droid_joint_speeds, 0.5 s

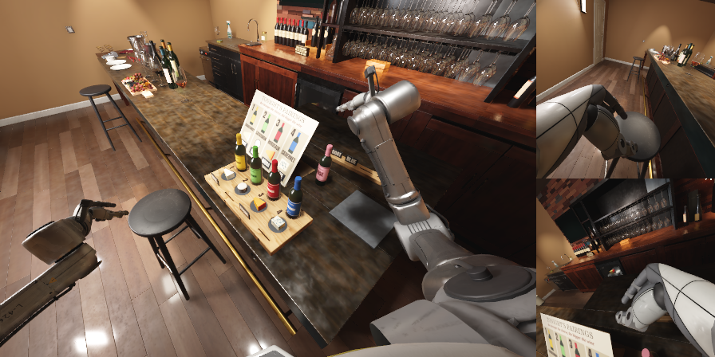R joints 25 41 7 120 15 -88 100, 674 -473 341, 77 32 -55, 38 -93 -2, 8, tips 16 34 134, 17 68 136, 7 47 80, -11 44 71. L joints 21 56 -41 108 6 -51 125, 691 330 87, 51 -49 -70, -70 -72 -1, 29, tips 13 -19 134, 17 -83 136, 7 -47 80, -11 -44 72. Torso joints 930. Base. Head -18 44. Camera 134 -26 633, 68 -23 -69, -31 -95 0

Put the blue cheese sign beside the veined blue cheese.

[-0.18, 0.20, 0.43, -0.36, 0.45, 0.34, -0.40, 0.92, 0.000, 0.000, 0.000, 0.000, 0.000, 0.000, 0.000, 0.000, 0.000, 0.000, 0.000, 0.000, 0.00, 0.00, 0.00, 0.00, 0.00, 0.00, 0.00, 0.71, 0.000, 0.000, 0.000, 0.000, 0.000, 0.000, 0.000, 0.000, 0.000, 0.000, 0.000, 0.000, 0.000, 0.000, 0.000, 0.000, 0.00, 0.00]
